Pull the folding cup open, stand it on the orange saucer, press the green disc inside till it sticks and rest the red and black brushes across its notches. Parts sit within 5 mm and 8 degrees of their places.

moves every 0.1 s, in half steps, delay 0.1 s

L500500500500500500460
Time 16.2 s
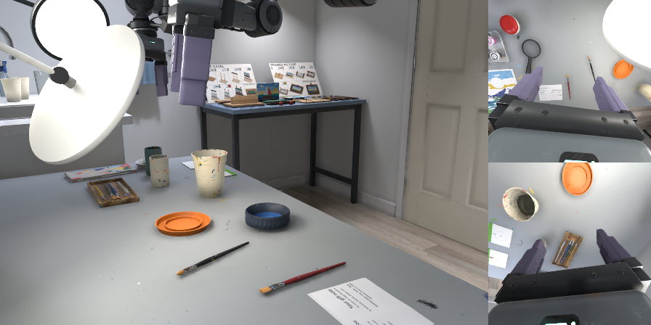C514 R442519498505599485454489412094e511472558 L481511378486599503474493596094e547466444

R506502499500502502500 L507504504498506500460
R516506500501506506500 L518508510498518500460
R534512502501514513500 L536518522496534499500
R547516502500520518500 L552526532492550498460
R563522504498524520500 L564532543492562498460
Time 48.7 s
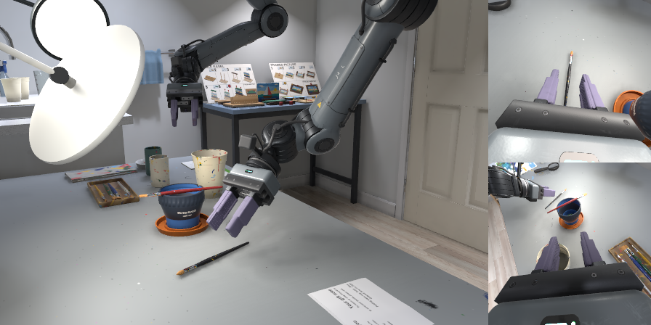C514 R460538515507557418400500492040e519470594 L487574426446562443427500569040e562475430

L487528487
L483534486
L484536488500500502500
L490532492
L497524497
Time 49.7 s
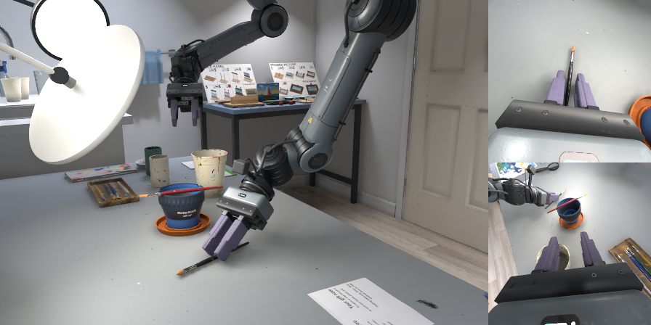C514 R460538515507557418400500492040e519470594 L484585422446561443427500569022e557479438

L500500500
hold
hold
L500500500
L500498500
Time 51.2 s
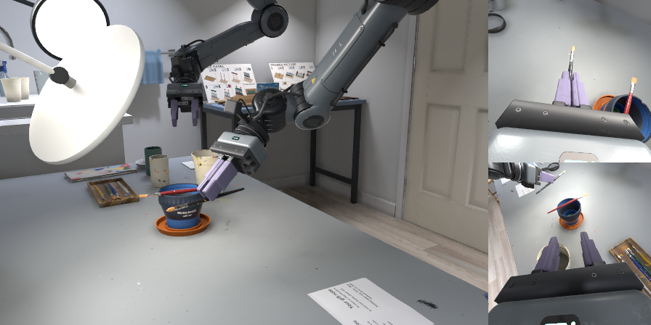C514 R460538515507557418400500492040e519470594 L479558430442562447433500574006e562470421

L449504599500528502500e456518531
L451506598500526500500
L453504590500524500500
L459504583500524500500
L470504561500518500500
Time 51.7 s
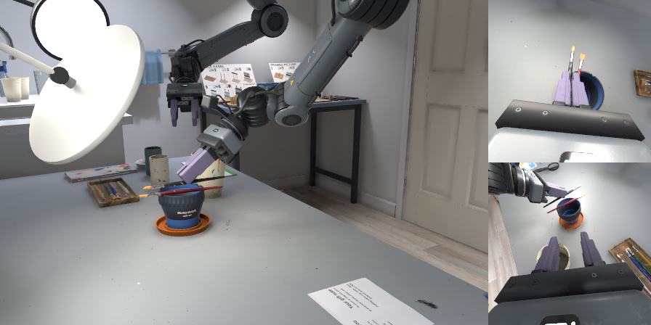C514 R460538515507557418400500492040e519470594 L465558457430561463453500588006e551475430

L481502539500510500500
L492500519500506498500
hold
hold
hold
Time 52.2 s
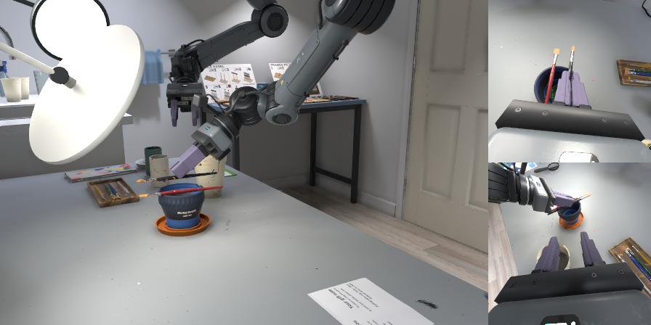C514 R460538515507557418400500492040e519470594 L460559467427562470462500592006e547476433

L500512502
L500524502502500502500
L502526502
L502520500500500500512
L500510500
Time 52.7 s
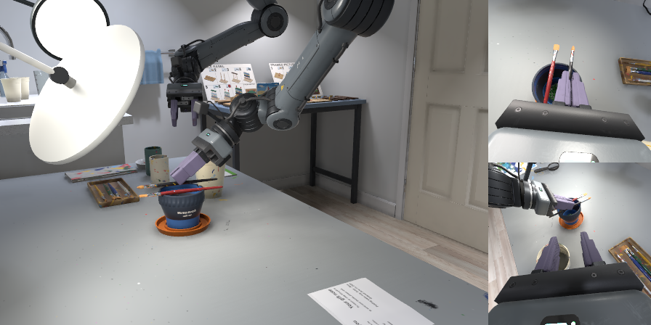C514 R460538515507557418400500492040e519470594 L461563467427561470462499592006e547477436

hold
hold
hold
hold
L500496500
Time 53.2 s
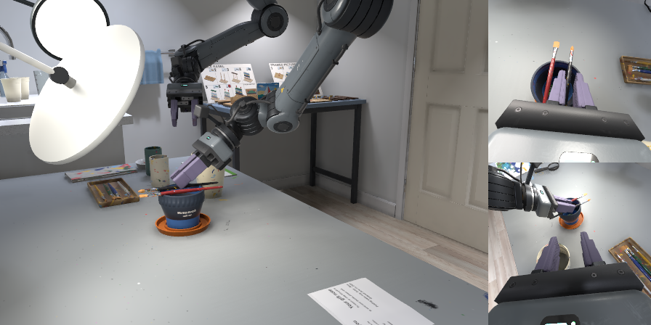C514 R460538515507557418400500492040e519470594 L461564467427561470462499592018e547477436

L504484501
L510468502
L523454507
L538448515500500500522e509490477
L558446525e519496488
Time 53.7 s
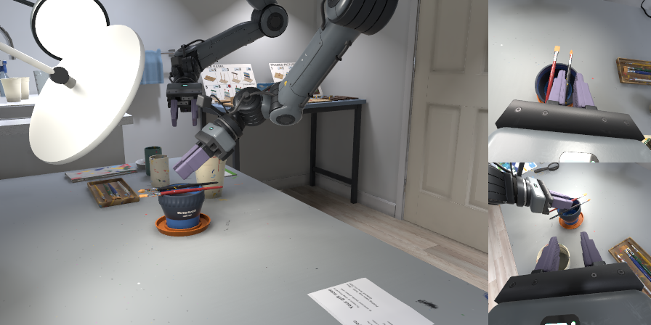C514 R460538515507557418400500492040e519470594 L463558468427561470462499592018e549476433

L573448531e550508505
L578452534e579516522
L573456531e588516530
L553466520e574512527
L532478511e552508522
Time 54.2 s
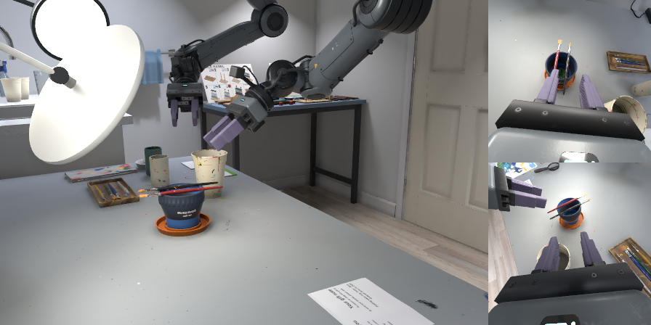C514 R460538515507557418400501492040e519470594 L482544476427562471462499592040e564477434

L515490505e527504514
hold
hold
hold
hold
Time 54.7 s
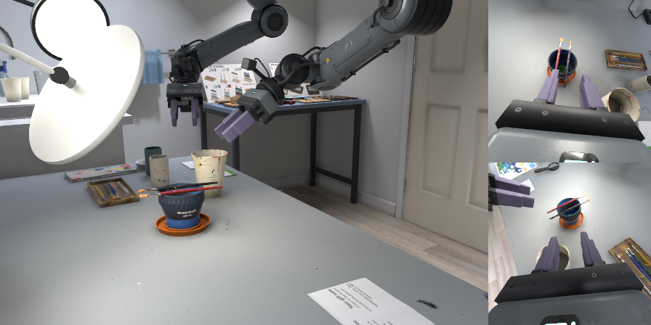C514 R460538515507557418400500492040e519470594 L486541477427561470462500592040e571478437

hold
hold
hold
hold
hold
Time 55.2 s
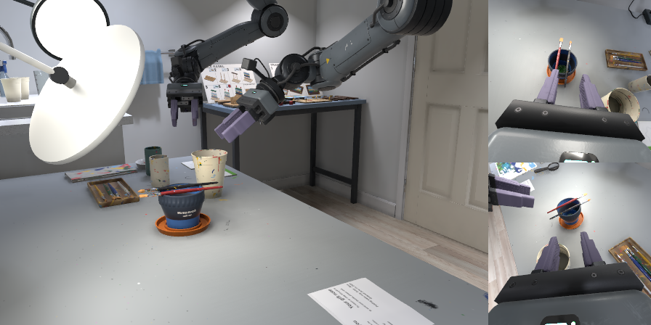C514 R460538515507557418400500492040e519470594 L486541477427561470462500592040e571478437

hold
hold
hold
hold
hold
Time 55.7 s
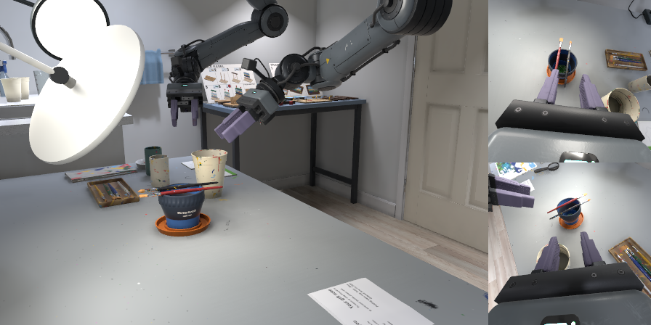C514 R460538515507557418400500492040e519470594 L486541477427561470462500592040e571478437

hold
hold
hold
hold
hold
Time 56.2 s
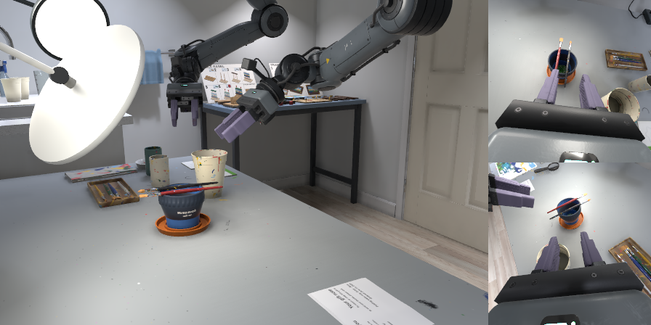C514 R460538515507557418400500492040e519470594 L486541477427561470462500592040e571478437

done
